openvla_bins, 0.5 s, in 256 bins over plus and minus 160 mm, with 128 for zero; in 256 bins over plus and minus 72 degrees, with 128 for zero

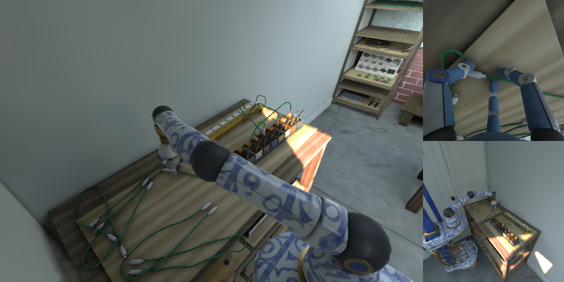R -151 112 933, 5 78 62, 90 23 -36, 36, tips 0 -46 147, 14 8 146, -14 8 147. Base. Camera 1537, -3 -78 -63

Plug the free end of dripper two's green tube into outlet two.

115 127 129 128 128 128 65 128 128 128 128 128 128 128 128 128 128 128 128
